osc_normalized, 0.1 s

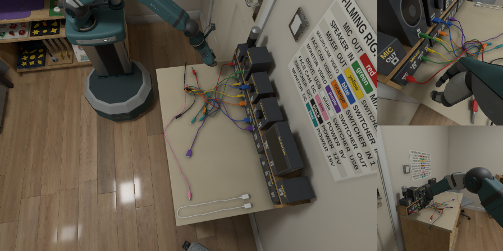R 371 654 81, -37 52 -77, 92 9 -39, 4, tips 16 34 123, 16 61 124, 6 43 72. Base. Camera 1084 373 996, -37 9 -92, 15 99 4

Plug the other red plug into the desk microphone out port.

[-0.002, -0.057, 0.003, -0.048, -0.148, 0.219, 0.79, -0.003, -0.035, 0.011, -0.004, 0.030, 0.012, 0.000, 0.000, 0.009, 0.000, 0.000, 0.000]
